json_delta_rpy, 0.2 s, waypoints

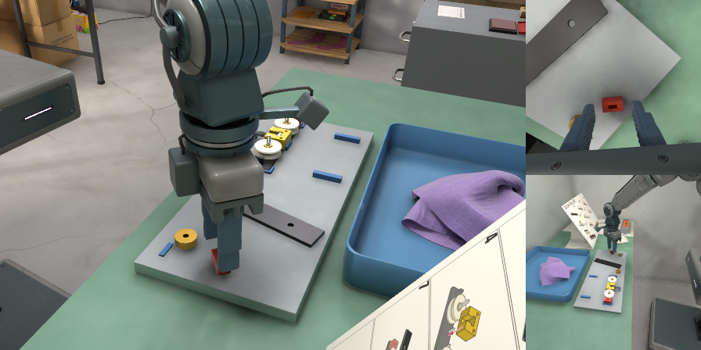R 614 10 50, 0 0 -100, 79 -62 0, 42. Camera 844 -314 394, -41 73 -55, 86 51 3

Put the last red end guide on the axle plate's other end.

{"arm": {"position": {"x": -0.2, "y": 0.0, "z": -14.5}}}
